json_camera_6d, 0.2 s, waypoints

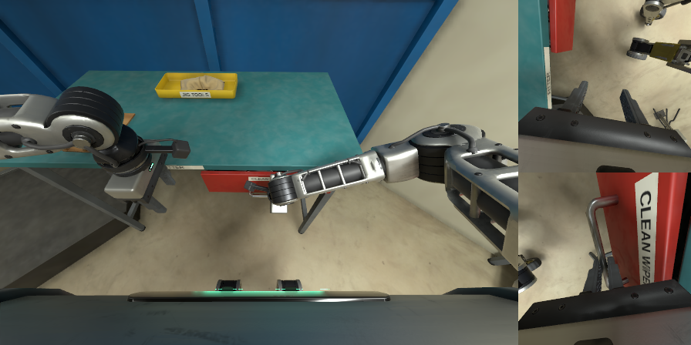R 56 82 603, 0 20 98, 1 -98 20, 12. L -214 50 392, 0 56 83, -1 83 -56, 59. Base. Head 0 55. Camera 1297, 0 -57 -82
{"right": {"position": [0.056, 0.082, 0.603], "rotation": [-1.000, -0.005, 0.003, 0.005, -0.981, 0.196], "gripper": 0.012}, "left": {"position": [-0.214, 0.050, 0.392], "rotation": [1.000, 0.008, -0.003, -0.008, 0.829, -0.559], "gripper": 0.059}, "base": [0.000, 0.000, 0.000], "head": [-0.002, 0.960]}

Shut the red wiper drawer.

{"right": {"position": [0.056, 0.071, 0.611], "rotation": [-1.000, -0.005, 0.003, 0.005, -0.982, 0.189], "gripper": 0.000}, "left": {"position": [-0.214, 0.050, 0.393], "rotation": [1.000, 0.008, -0.003, -0.008, 0.829, -0.560], "gripper": 0.059}, "base": [0.000, 0.000, 0.000], "head": [-0.002, 0.959]}
